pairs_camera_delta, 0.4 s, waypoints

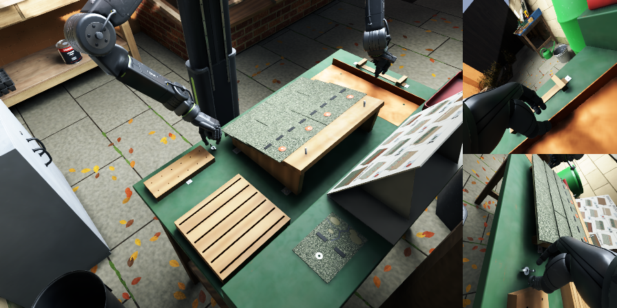R -66 -41 1051, 8 85 52, 100 -6 -5, 13, tips 12 21 104, 13 57 105, 5 37 63, -8 34 55, -18 33 50. L 575 -314 1192, 8 65 76, -76 53 -38, 20, tips 13 -23 104, 20 -55 105, 5 -55 105, -9 -34 56, -18 -33 50. Base. Camera 1625, -8 -64 -76

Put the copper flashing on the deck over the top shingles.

R: position x=+0 y=+0 z=+0 grip=+1 thumb thumb_x=+0 thumb_y=+0 thumb_z=+0 index index_x=+0 index_y=+0 index_z=+0 middle middle_x=+0 middle_y=+0 middle_z=+0 ring ring_x=+0 ring_y=+0 ring_z=+1 little little_x=+0 little_y=+0 little_z=+1 | L: position x=+0 y=+22 z=+26 grip=+1 thumb thumb_x=+0 thumb_y=+1 thumb_z=+0 index index_x=+0 index_y=-1 index_z=+0 middle middle_x=+0 middle_y=-1 middle_z=+0 ring ring_x=+0 ring_y=+0 ring_z=-1 little little_x=+0 little_y=+0 little_z=+0 | base forward=+0 left=+0 turn_left=+0.0
